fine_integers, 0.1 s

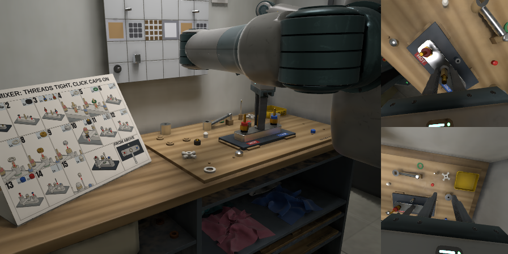R 758 -327 209, 0 0 -100, 5 -100 0, 49. L 590 -161 64, 0 0 -100, 89 -45 0, 31. Base. Camera -225 639 398, 81 -50 -29, -53 -85 0
75772,-32690,20869,-31389,-841,36,4861,58967,-16095,6409,-26751,-16459,-23,3144,0,0,0

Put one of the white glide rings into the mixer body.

75791,-32677,20854,-31387,-840,40,4861,58905,-16087,6397,-26746,-16456,-25,4844,10,-9,-2
